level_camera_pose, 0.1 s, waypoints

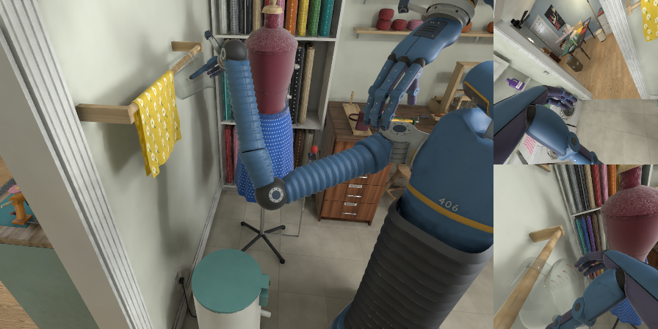R -180 360 1144, -80 55 25, 36 10 93, 116, tips 15 -23 140, 23 109 141, 6 108 142, -10 105 138. L 270 220 494, 0 100 0, 78 0 62, 116, tips 15 27 139, 23 -111 142, 6 -111 142, -11 -111 137. Camera 1755, 0 57 82, 100 0 0
R455590536420555525536510593116t500500500i500500500m500500500r500500500 L567555374500600500578500562116t500500500i500500500m500500500r500500500

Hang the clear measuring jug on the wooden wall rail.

R455590536420555525536510593102t500506502i500490501m500493501r500498501
